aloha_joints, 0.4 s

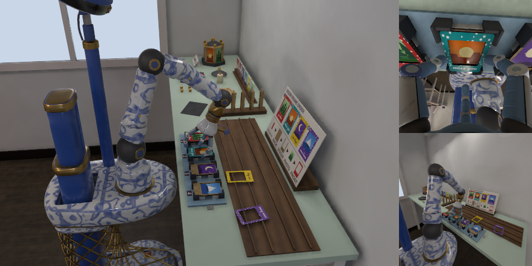R joints -43 15 -29 116 14 75 124, 333 130 51, -42 0 -91, -42 -89 19, 79, tips 0 -48 146, 41 24 146, -41 24 146. Torso joints 439. Base. Camera 206 -1128 895, 9 85 -52, 99 -11 0
[-0.742, 0.257, -0.506, 2.031, 0.237, 1.306, 2.156, 0.56, 0.000, -0.048, 0.146, 0.041, 0.024, 0.146, -0.041, 0.024, 0.146, 0.439, 0.000, 0.000, 0.000]

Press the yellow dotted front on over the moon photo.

[-0.742, 0.247, -0.492, 1.980, 0.170, 1.363, 2.072, 0.60, 0.000, -0.051, 0.147, 0.044, 0.026, 0.146, -0.044, 0.025, 0.146, 0.439, 0.000, 0.000, 0.000]
